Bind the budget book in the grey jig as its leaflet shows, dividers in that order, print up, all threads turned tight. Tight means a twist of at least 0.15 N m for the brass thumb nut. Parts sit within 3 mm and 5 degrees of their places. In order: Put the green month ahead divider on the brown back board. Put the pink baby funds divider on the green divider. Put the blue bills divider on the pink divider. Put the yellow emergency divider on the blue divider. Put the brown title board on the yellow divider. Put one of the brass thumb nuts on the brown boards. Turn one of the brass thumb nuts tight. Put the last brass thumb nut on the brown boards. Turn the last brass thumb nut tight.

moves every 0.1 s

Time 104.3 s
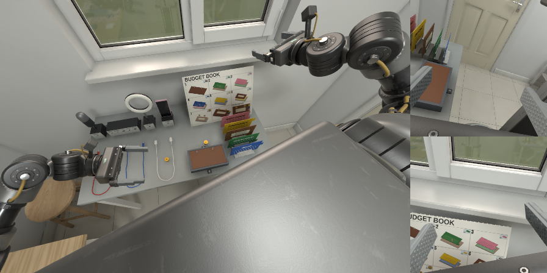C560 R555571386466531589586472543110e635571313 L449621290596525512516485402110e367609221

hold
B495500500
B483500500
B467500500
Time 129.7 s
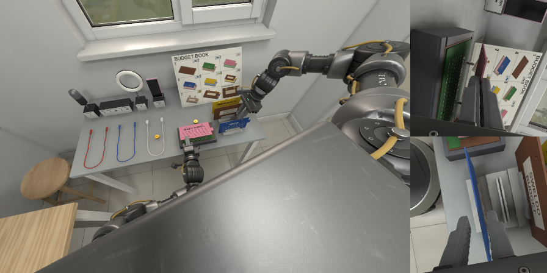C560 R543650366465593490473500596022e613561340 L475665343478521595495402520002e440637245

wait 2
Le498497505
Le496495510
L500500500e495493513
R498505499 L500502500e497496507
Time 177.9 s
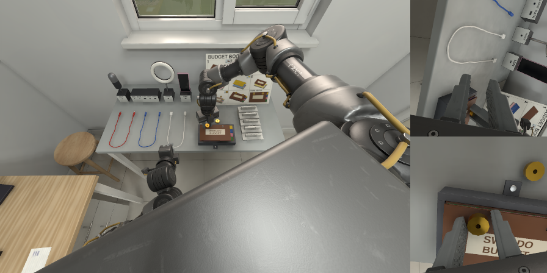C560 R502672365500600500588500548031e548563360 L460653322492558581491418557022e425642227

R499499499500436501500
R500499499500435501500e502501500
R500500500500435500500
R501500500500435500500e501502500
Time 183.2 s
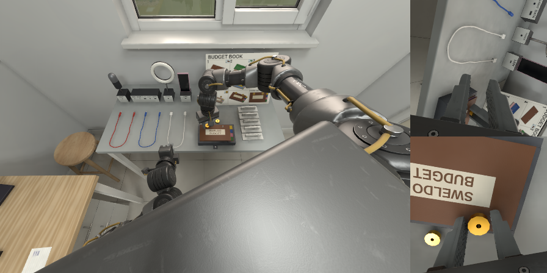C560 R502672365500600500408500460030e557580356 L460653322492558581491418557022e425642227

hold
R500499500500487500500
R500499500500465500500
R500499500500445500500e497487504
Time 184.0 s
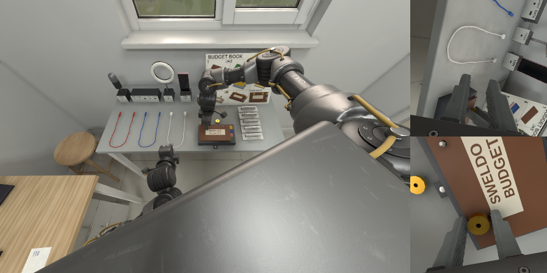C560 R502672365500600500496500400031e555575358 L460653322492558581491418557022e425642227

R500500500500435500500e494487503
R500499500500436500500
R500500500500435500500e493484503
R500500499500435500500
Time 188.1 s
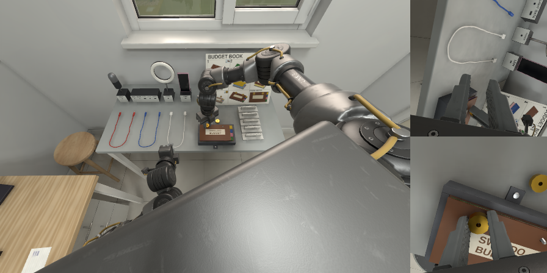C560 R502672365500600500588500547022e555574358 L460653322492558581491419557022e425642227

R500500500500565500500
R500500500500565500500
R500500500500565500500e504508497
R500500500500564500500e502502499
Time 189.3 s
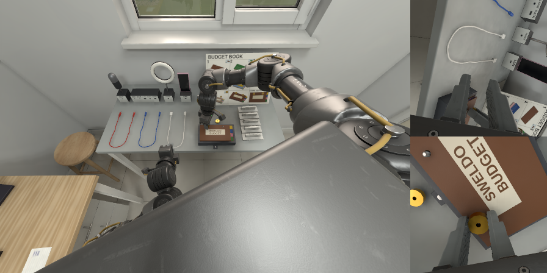C560 R502672365500600500455500411022e556579356 L460653322492558581491418557022e425642227

R500500500500565500500e500500500
R500500500500553500500
R500500500500530500500
hold
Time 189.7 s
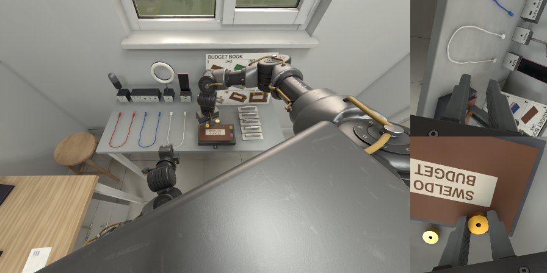C560 R502672365500600500409500459022e557580356 L460653322492558581491418557022e425642227

hold
R500500500500500500500
R500500500500500500510
R500500500500500500509
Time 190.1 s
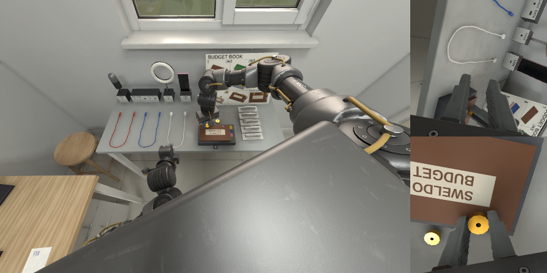C560 R502672365500600500409500460030e557580356 L460653322492558581491418557022e425642227

hold
hold
R500500499500496500500
R500500499500477500500
R500500500500454500500e497491503
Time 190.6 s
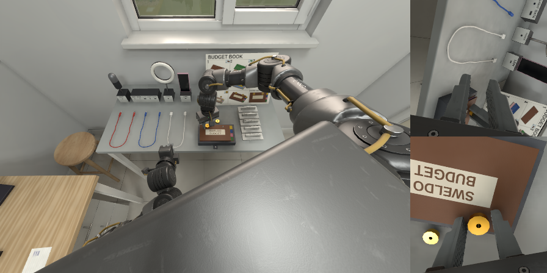C560 R502672365500600500410500456031e557580356 L460653322492558581491418557022e425642227

R500500500500439500500
R500500500500434500500
R500499500500434500500e495485504
R500499500500434500500
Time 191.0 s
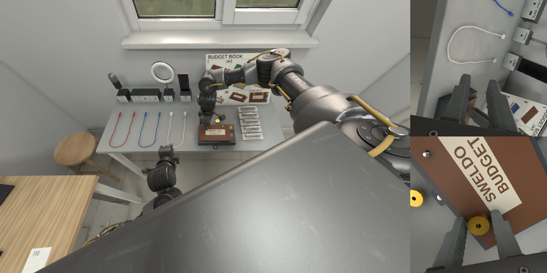C560 R502672365500600500476500403031e555575358 L460653322492558581491418557022e425642227

R500499500500434500500
R500500500500434500500
R500500500500434500500e494486503
R500499500500434500500
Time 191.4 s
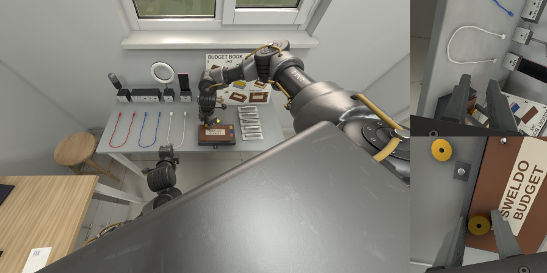C560 R502672365500600500558500418031e553570359 L460653322492558581491418557022e424642227

R499499500500435500500
R500499499500435500500e493486502
R500500500500435500500
R500500500500435500500
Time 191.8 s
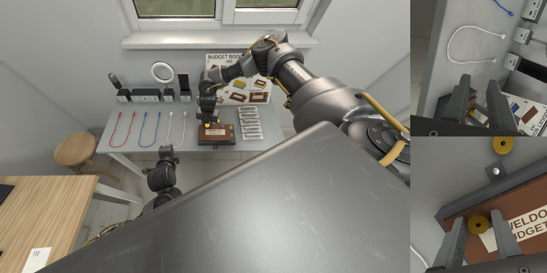C560 R502672365500600500599500489031e550565360 L460653322492558581491418557022e425642227

R500500500500434500500e495492501
R500499500500434500500e501498500
R500500499500434501500
R500500500500434501500e501500500
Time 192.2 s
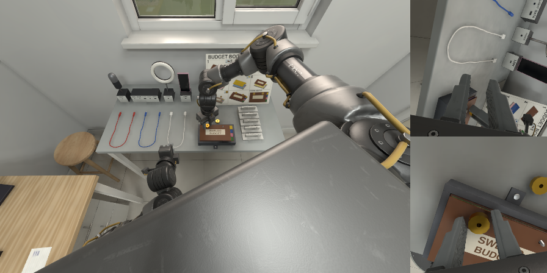C560 R502672365500600500580500560031e549563360 L460653322492558581491419557022e425641227

R500500500500433500500e500498500
R500499500500435500500e501501500
R500499500500434500500e501500500
R500500500500438500500e501500500
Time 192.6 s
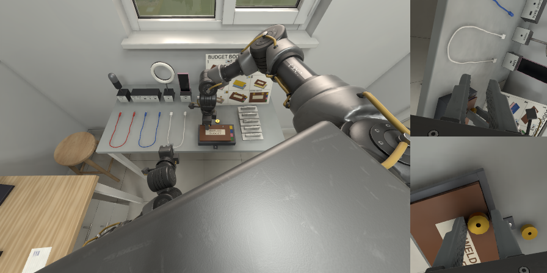C560 R502672365500600500496500600031e549563360 L460653322492558581491419557022e425642227

R500500500500458500500
R500500500500480500500
hold
hold
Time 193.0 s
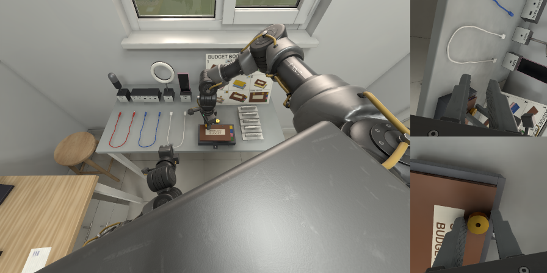C560 R502672365500600500459500591031e548562360 L460653322492558581491419557022e425642227

hold
R500500499500501500493
hold
hold
R500500500500500500493
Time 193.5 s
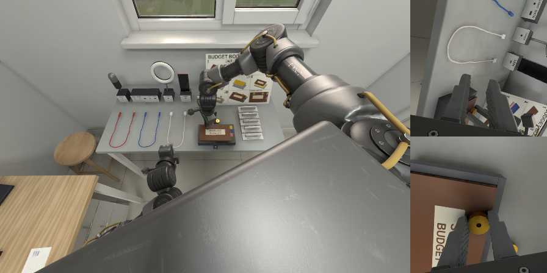C560 R502672365500600500460500592024e548562360 L460653322492558581491418557022e425641227

hold
hold
R500500500500511500500
R500500500500531500493
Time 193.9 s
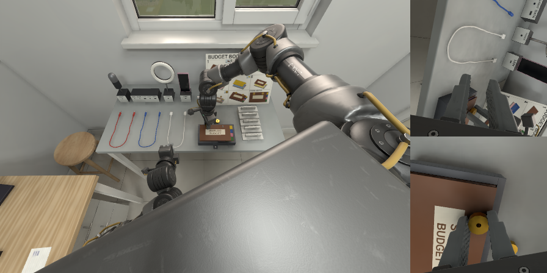C560 R502672365500600500463500593022e549563360 L460653322492558581491418557022e425642227

R500500500500549500504
R500500500500557500500
R500500500500559500500
R500500500500559500500
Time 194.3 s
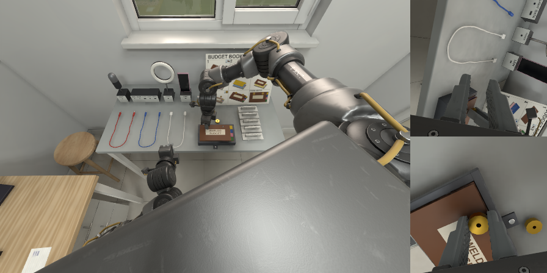C560 R502672365500600500520500598022e551567359 L460653322492558581491419557022e425642227

R500500500500559500500
R500500500500559500500
R500500500500559500500e504509498
R500500500500559500500
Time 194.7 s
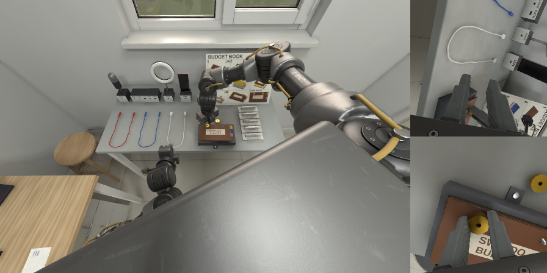C560 R502672365500600500583500556022e554572358 L460653322492558581491419557022e425641227

R500500499500559500500
R500500499500559500500
R500500499500558500500
R500500500500558500500
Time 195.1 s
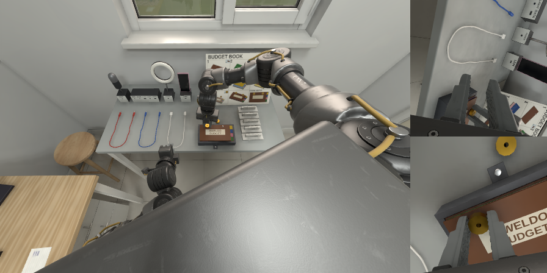C560 R502672365500600500596500474022e556576357 L460653322492558581491419557022e425641227

R500500500500558500500
R500500500500559500500e502506498
R500500500500559500500e500500500
R499500500500559500500
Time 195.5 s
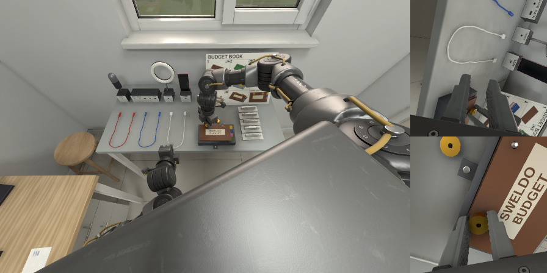C560 R502672365500600500552500415022e556579357 L460653322492558581491418557022e425642227

R499500499500559500500e500499500
R499501499500559500500
R500501499500559500500e501499500
R500501499500560501500e502500500
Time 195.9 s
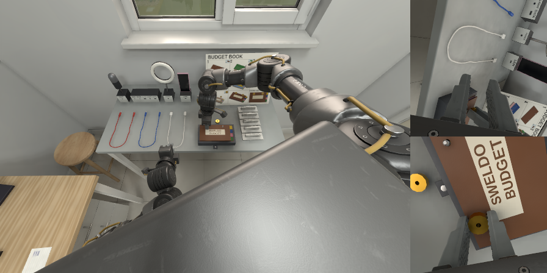C560 R502672365500600500489500401023e556580356 L460653322492558581491419557022e424642227

R500501499500549500504
R500500499500529500504
hold
hold
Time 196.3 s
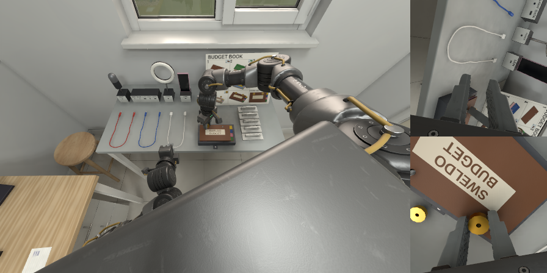C560 R502672365500600500439500420024e556580356 L460653322492558581491419557022e424641227

R500500500500500500504
hold
hold
R500500500500519500500e500500500
R500500500500535500500e500497501
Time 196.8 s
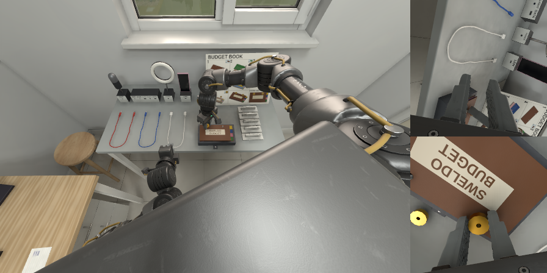C560 R502672365500600500429500429023e556580356 L460653322492558581491418557022e424641227

R500500500500533500500
hold
hold
hold
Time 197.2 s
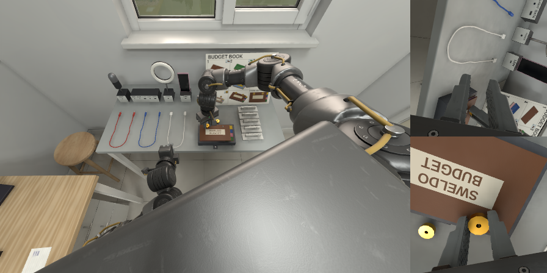C560 R502672365500600500416500445023e556579357 L460653322492558581491419557022e425642227

R500500500500501501515
hold
hold
hold
R500498499500499500500
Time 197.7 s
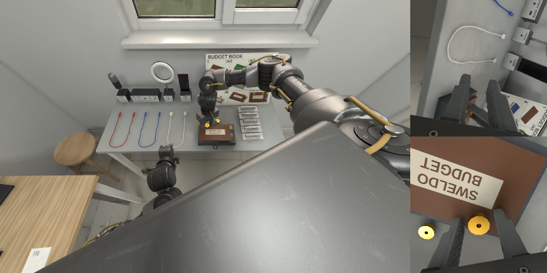C560 R502672365499600500416500446038e557579357 L460653322492558581491418557022e425641227

R500488499500496499500
R501478498500490500500e501479506
R502476496500476500500e501470508
R505482493500462500500
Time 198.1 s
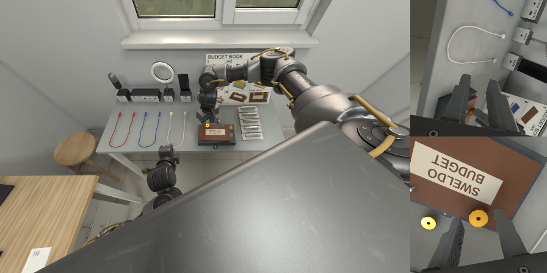C560 R502666364499600500424500435038e557573358 L460653322492558581491418557022e425641227

R507490495500451499500
R509494500500448499500
R510498506499447500500
R511500513499446500500e504488502
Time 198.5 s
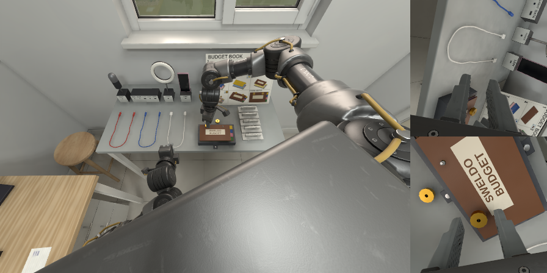C560 R505663363500600500471500404038e559568359 L460653322492558581491418557022e425642227

R513504520500446500500e505492501
R513506526501446500500
R514508528500446500500
R515510528500446500500
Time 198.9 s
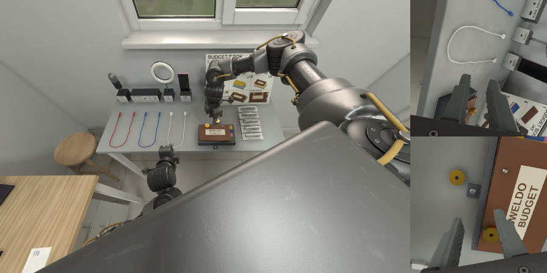C560 R510665372500600500548500412038e561565360 L460653322492558581491418557022e424642227

R516514524500446500500
R516518519501447500500
R514518512501455500500
R512515507500466500500e498500500
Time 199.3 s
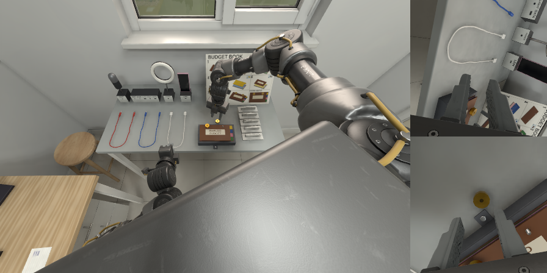C560 R516672380500600500592500461038e560565360 L460653322492558581491419557022e424641227

R507509503500480500500
hold
hold
hold
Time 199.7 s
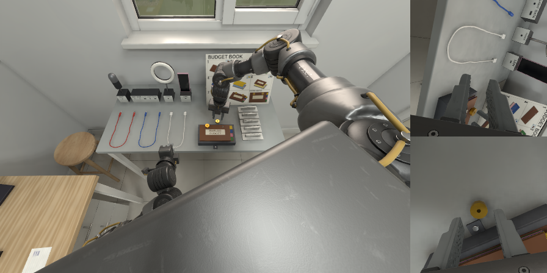C560 R517674381500600500597500477038e560565360 L460653322492558581491418557022e424642227

hold
R500505500
R500510500
R500517500
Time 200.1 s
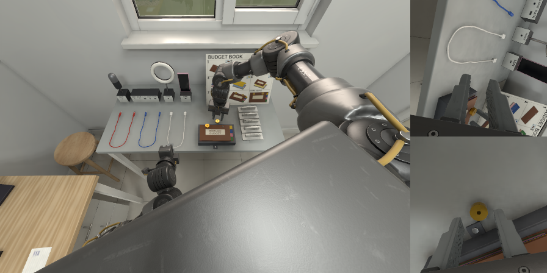C560 R517676381500600500597500477038e559566360 L460653322492558581491418557022e424641227

R500520500
R501519500
R500512500
R500506500
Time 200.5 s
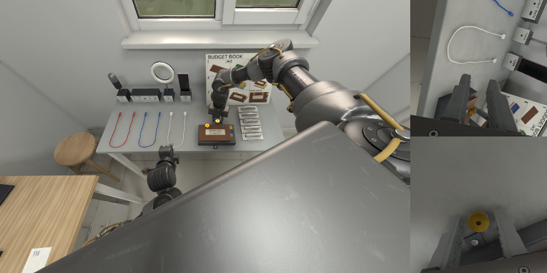C560 R517682381500600500597500477038e557571359 L460653322492558581491419557022e424641227

hold
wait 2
R500500499500500500462
hold
hold
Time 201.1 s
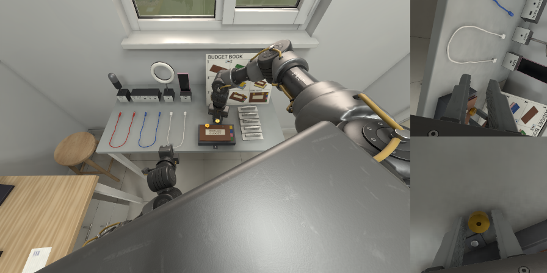C560 R517683381500600500597500477026e557572359 L460653322492558581491418557022e424641227

hold
hold
hold
R500494500500499500500
R500484500500497500500
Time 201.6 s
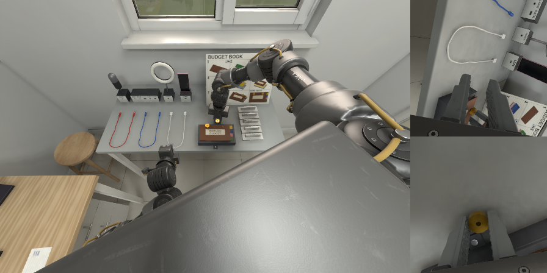C560 R517682381500600500598500478023e557571359 L460653322492558581491419557022e424641227

R501475497500485500500
R503473492500467500500
R505476488500451500500
R505478486500443500500e516485501
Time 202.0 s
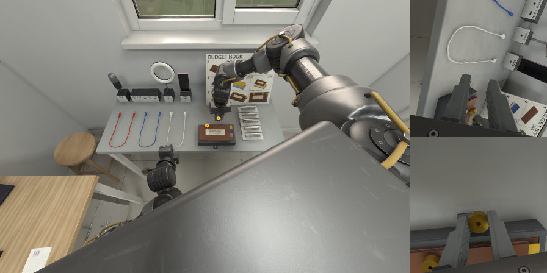C560 R519672378500600500597500523023e561563360 L460653322492558581491418557022e424642227

R505481486500442500500e516488500
R505485486499441500500e515492499
R505488487499441500500e509491500
R504491487499440500500e510493499
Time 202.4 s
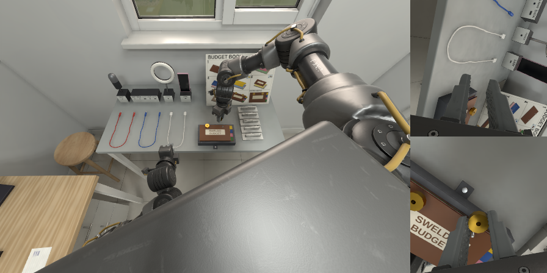C560 R520667373500600500554500584023e566559360 L460653322492558581491418557022e424641227

R505493488500440500500e510497499
R505494489500440500500
R505495489500440500500e508498499
R504496490500441500500
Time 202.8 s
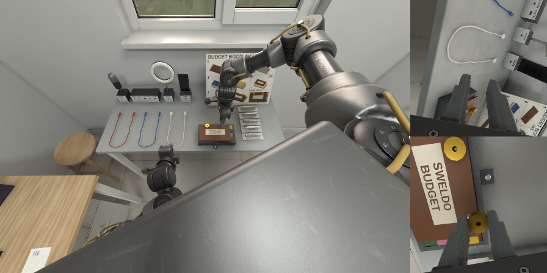C560 R522664369500600500479500598023e569557360 L460653322492558581491418557022e425641227

R504498490500441500500e506499499
R504499491500441500500e505500499
R503503493500447500500
R502507495500459500500
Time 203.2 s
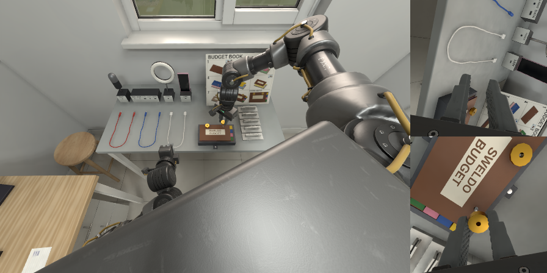C560 R524665366500600500420500560023e571557359 L460653322492558581491418557022e424642227

R501510497500475500500
R501509498500488500500
R500507499
R500503500
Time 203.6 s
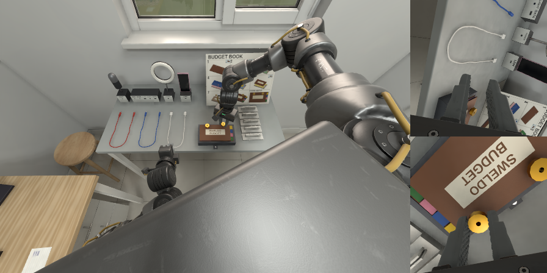C560 R524668365500600500411500546023e571558359 L460653322492558581491419557022e425641227

hold
hold
R500501500
R500503500
R501505500
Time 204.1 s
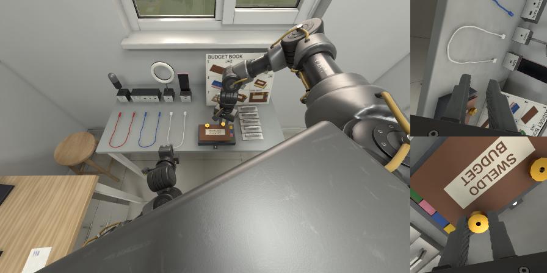C560 R524668365500600500411500546023e570559359 L460653322492558581491418557022e425641227

R501506500
R500506500
R500505500500504500500
R500503500500525500500
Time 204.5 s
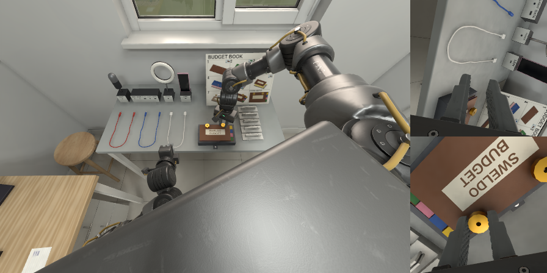C560 R524671365500600500412500547023e570560359 L460653322492558581491419557022e424641227

R500501500500549500500
R500500500500564500500
R500500500500568500500
R500500500500568500500
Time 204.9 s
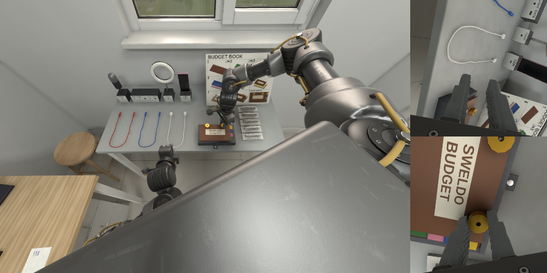C560 R524671365500600500465500594022e572564358 L460653322492558581491419557022e424641227

R500500500500569500500e504508498
R500500500500570500500
R500500500500570500500
R500501500500569500500
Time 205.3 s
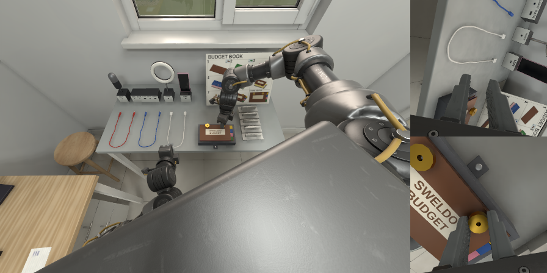C560 R524671365500600500541500591022e575568357 L460653322492558581491419557022e425641227

R500501500500569500500
R500501500500569500500
R500501500500570500500
R500501500500570500500e503508497
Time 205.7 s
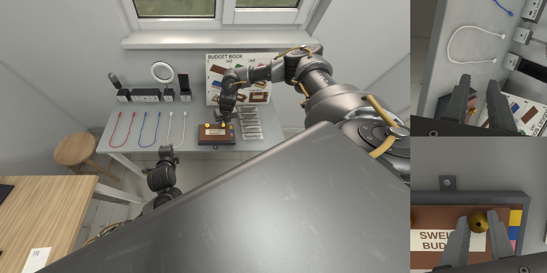C560 R524671365500600500599500514022e577572356 L460653322492558581491418557022e425641227

R500501500500569500500
R500501500500569500500
R500501500500569500500
R500501500500570500500
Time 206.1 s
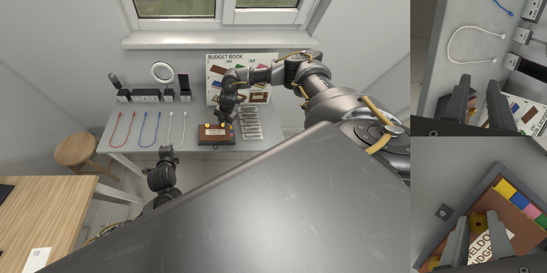C560 R524671365500600500573500431022e578576355 L460653322492558581491418557022e424641227

R500501500500569500500e503508497
R500501500500569500500
R500501500500569500500e500501500
R500501500500569500500
